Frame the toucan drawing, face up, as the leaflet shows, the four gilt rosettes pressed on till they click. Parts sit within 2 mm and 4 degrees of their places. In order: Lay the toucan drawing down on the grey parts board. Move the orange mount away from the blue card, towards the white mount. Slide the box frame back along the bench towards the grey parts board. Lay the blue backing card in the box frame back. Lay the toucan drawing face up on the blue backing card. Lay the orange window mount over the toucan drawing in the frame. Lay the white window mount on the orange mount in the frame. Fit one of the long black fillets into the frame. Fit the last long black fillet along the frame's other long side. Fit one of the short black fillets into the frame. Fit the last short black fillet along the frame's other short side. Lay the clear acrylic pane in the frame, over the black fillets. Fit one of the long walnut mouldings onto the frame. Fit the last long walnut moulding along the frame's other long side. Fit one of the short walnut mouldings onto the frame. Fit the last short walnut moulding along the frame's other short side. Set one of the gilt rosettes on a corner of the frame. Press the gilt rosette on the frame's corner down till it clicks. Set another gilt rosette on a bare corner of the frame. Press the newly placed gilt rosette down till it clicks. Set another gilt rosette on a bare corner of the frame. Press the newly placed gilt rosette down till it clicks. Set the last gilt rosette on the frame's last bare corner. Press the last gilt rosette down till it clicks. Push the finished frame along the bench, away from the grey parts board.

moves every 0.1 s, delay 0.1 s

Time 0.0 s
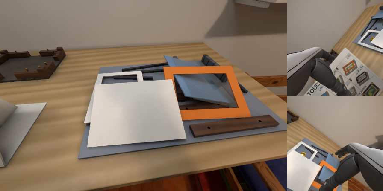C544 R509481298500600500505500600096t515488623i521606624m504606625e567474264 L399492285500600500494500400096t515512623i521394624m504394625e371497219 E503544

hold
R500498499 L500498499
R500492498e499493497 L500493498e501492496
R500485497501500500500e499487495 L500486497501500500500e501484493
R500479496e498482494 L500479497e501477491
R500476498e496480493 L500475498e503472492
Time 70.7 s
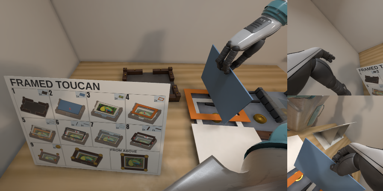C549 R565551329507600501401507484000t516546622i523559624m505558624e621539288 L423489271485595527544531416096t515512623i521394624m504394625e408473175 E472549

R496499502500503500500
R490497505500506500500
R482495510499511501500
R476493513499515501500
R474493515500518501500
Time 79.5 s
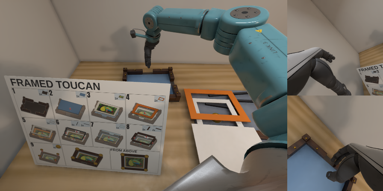C549 R503587387502592462497538592031t515524624i524570626m506570625e557526333 L423489271485595527544531416096t515512623i521394624m504394625e408473175 E472549

R500470500t500501500i500499500
R500472500t500505499i500497499m500498499
R500483500t500499500i500501500m500499500
R500493500
Rt500498501m500501501
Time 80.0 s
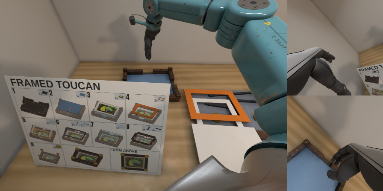C549 R503575387502592462497538592025t515527624i524567625m506568625e557521333 L423489271485595527544531416096t515512623i521394624m504394625e408473175 E472549

hold
B499500499
B494497490
B484493474
B473489457
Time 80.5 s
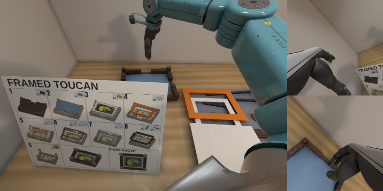C549 R504575387502592462497538592028t515526624i524568625m506569625e558521332 L423489271486595527544531416096t515512623i521394624m504394625e409473175 E472549

B465486444
B460484437
B460484436
B463486442
B470489452
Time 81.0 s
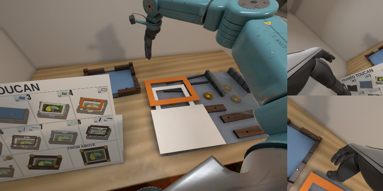C549 R503575387501592462497538592028t515526625i524568625m506569625e556521332 L423489271485595527544531416096t515512623i521394624m504394625e408473175 E472549

B480492468
R498501500 B492496486
hold
hold
hold
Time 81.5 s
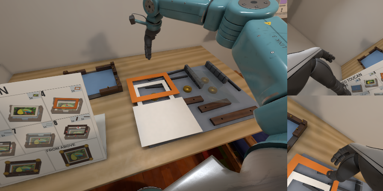C549 R503575387501592462497538592028t515526625i524568625m506569625e558521332 L423489271485595527544531416096t515512623i521394624m504394625e409473175 E472549

hold
hold
hold
hold
hold
R499501495500497500500
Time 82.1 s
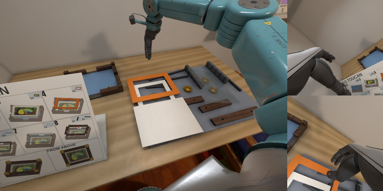C549 R504575387502592462497538592028t515526625i524568625m506569625e557521332 L423489271485595527544531416096t515512623i521394624m504394625e408473175 E472549

R498503490500493499500
R497504482499489499500
R495506476499485499500
R494507473499483499500
R493507472498482499500
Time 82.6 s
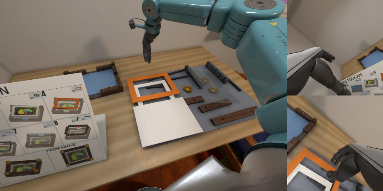C549 R503577380509592462484539591028t515526625i524568625m506569625e561521332 L423489271485595527544531416096t515512623i521394624m504394625e408473175 E472549

R494507471498482498500
R494507471498482498500
R494507471498482499500
R494507472498482499500e504498499
R494507472498482498500
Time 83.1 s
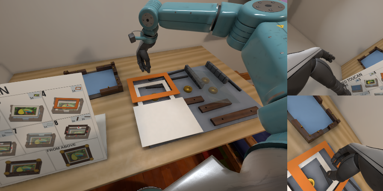C549 R499581363525591466454542578028t515526625i524568625m506569625e566522332 L423489271485595527544531416096t515512623i521394624m504394625e408473175 E472549

R494507471498482498500
R494507471499482499500
R495507471499482499500
R495507471498482498500
R495507471498482498500
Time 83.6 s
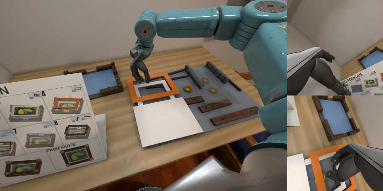C549 R497584350537589474434545560028t515526625i524568625m506569625e566523331 L423489271485595527544531416096t515512623i521394624m504394625e408473175 E472549

R494507471498482499500
R495507471498482499500
R495507470498482498500
R494507470499482498500e491498501
R494507471499482499500
